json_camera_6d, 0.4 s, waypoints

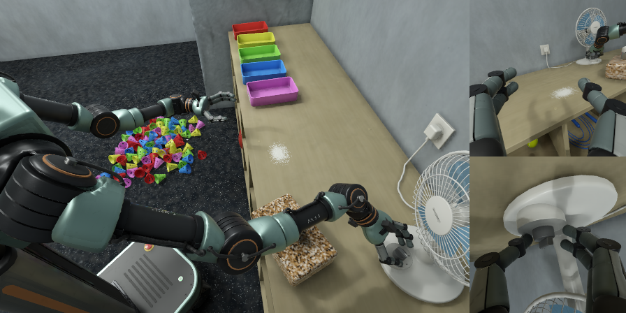R 451 257 671, 72 66 21, 56 -73 39, 42, tips 0 -31 145, 12 29 147, -12 26 146. L -27 -190 975, 93 14 -34, -29 85 -43, 89, tips 0 54 146, 12 -52 147, -12 -52 147. Camera 759, -7 -66 -75
{"right": {"position": [0.451, 0.257, 0.671], "rotation": [-0.406, 0.162, 0.899, 0.562, -0.732, 0.386], "gripper": 0.042, "thumb": [0.000, -0.031, 0.145], "index": [0.012, 0.029, 0.147], "middle": [-0.012, 0.026, 0.146]}, "left": {"position": [-0.027, -0.190, 0.975], "rotation": [-0.230, -0.500, -0.835, -0.285, 0.855, -0.433], "gripper": 0.089, "thumb": [0.000, 0.054, 0.146], "index": [0.012, -0.052, 0.147], "middle": [-0.012, -0.052, 0.147]}}

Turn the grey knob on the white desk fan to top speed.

{"right": {"position": [0.451, 0.258, 0.670], "rotation": [-0.412, 0.166, 0.896, 0.555, -0.734, 0.391], "gripper": 0.053, "thumb": [0.000, -0.037, 0.145], "index": [0.012, 0.032, 0.147], "middle": [-0.012, 0.032, 0.147]}, "left": {"position": [-0.027, -0.190, 0.974], "rotation": [-0.231, -0.500, -0.835, -0.285, 0.855, -0.433], "gripper": 0.089, "thumb": [0.000, 0.054, 0.146], "index": [0.012, -0.053, 0.147], "middle": [-0.012, -0.053, 0.147]}}
